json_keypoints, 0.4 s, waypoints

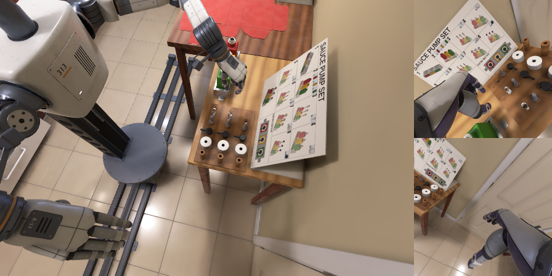R 430 -396 1193, 0 0 -100, 100 0 0, 96, tips 15 -12 123, 21 106 124, 4 106 125, -13 107 122, -28 104 102. L 617 126 979, 1 0 -100, -97 26 0, 15, tips 15 -26 125, 15 -68 126, 6 -44 74, -10 -41 66, -21 -39 59. Base. Camera 656 -356 1626, -12 38 -92, 97 23 -3
{"right": {"points": [430.4, -396.2, 1312.9, 372.3, -396.2, 1192.9, 488.3, -396.1, 1192.8], "thumb": [15.0, -12.1, 123.1], "index": [21.1, 105.7, 124.2], "middle": [4.0, 106.3, 125.3], "ring": [-12.5, 106.7, 121.6], "little": [-28.1, 104.4, 102.2]}, "left": {"points": [616.2, 126.5, 1099.1, 599.8, 131.0, 979.1, 633.8, 121.9, 979.2], "thumb": [14.8, -25.8, 124.6], "index": [15.3, -68.5, 125.8], "middle": [6.2, -43.5, 74.1], "ring": [-9.7, -40.6, 66.0], "little": [-21.0, -39.1, 59.4]}, "base": [0.0, 0.0, 0.000]}

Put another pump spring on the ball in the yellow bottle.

{"right": {"points": [430.4, -396.5, 1313.8, 372.5, -396.4, 1193.8, 488.5, -396.4, 1193.8], "thumb": [14.9, -12.0, 123.1]}, "left": {"points": [627.2, 71.4, 1047.1, 610.1, 75.2, 927.1, 644.0, 66.2, 927.1], "thumb": [14.8, -25.8, 124.7], "index": [14.5, -68.9, 125.7], "middle": [6.1, -43.6, 74.2], "ring": [-9.7, -40.6, 65.4], "little": [-21.6, -39.1, 59.4]}}
